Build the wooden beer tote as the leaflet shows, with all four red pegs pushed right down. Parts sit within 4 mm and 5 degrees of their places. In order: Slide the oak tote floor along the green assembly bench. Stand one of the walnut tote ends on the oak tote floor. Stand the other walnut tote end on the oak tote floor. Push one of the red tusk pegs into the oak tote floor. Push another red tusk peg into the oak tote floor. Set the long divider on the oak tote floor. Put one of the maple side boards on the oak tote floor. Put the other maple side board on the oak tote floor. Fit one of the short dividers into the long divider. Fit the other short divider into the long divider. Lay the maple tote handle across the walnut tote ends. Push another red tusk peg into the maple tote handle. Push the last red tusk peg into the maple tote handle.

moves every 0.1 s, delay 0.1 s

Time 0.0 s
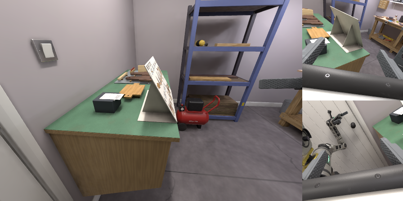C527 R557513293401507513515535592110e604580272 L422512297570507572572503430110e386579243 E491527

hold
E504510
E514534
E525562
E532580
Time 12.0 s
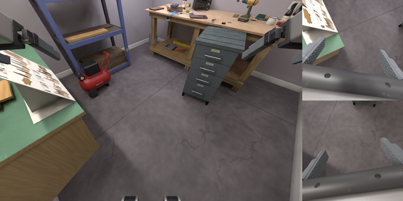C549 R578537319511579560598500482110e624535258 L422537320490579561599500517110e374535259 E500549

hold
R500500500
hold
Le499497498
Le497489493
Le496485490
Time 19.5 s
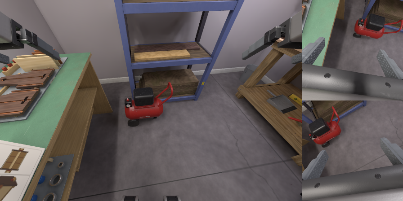C549 R578537319510579560598500483110e625535252 L421537320490579561599500517110e372516245 E500549

B571504558
B570504557
B569504556
B567503554
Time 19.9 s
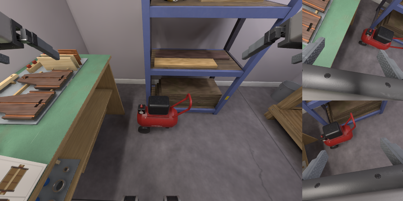C549 R578537319510579560598500483110e624535258 L421537320490579561599500517110e371516246 E500549

B563503552
B559503549
B555502545
B551502541
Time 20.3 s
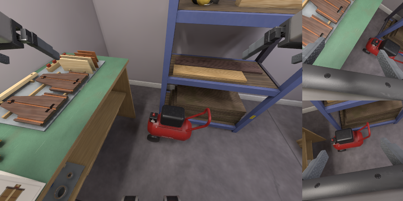C549 R578537319510579560598500483110e624535258 L421537320490579561599500517110e372516246 E500549

B545501536
B539501532
B532501526
B525501521
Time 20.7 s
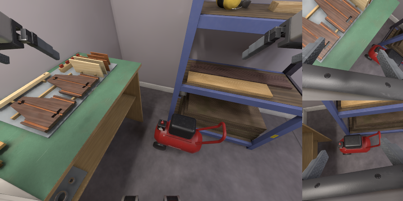C549 R578537319510579560598500483110e624535258 L421537320490579561599500517110e372516246 E500549

B518500515
R501500498 L501500499 B511500509
B506500503
B511500500
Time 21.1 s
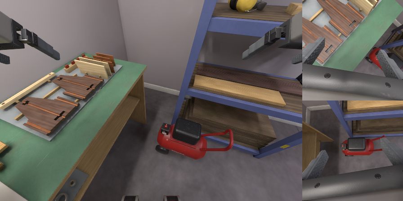C549 R578537319510579560598500483110e625535258 L422537320490579561599500517110e372516246 E500549

R500499500 B524500500
R500501503500501500500 L500501503 B539500500
B550500500
B554500500
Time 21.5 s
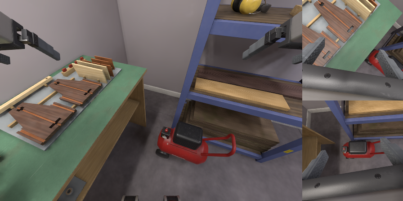C549 R578537319511579561598500482110e625535256 L422537320490579561599500517110e372516244 E500549

B552500500
B543500500
B530500500
B513500500
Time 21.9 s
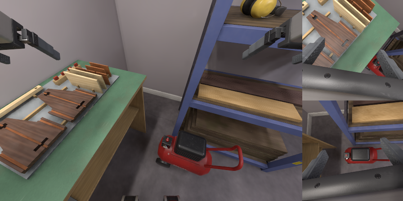C549 R578537319511579560598500482110e624535257 L422537320490579561599500517110e372516245 E500549

hold
hold
hold
hold
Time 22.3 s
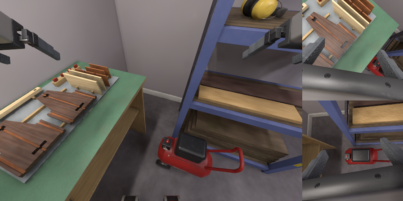C549 R578537319511579561598500482110e625535258 L422537320490579561599500517110e372516247 E500549

hold
hold
L500502503501499500500
L499504509503497500500
